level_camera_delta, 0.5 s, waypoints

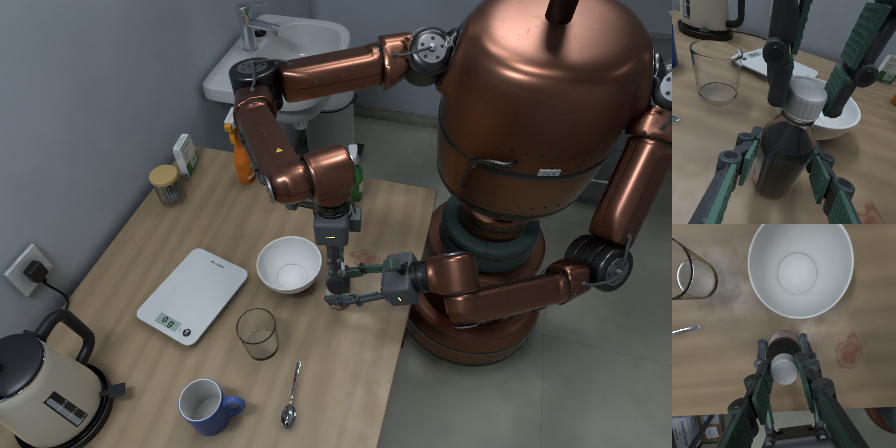R -32 792 557, 0 100 0, 8 0 100, 31. L -32 877 557, -88 44 18, 19 -1 98, 52. Camera 938, -3 76 64, 100 4 0

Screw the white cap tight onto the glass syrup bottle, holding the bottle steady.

R499503500499527500489 L500500499499497500488
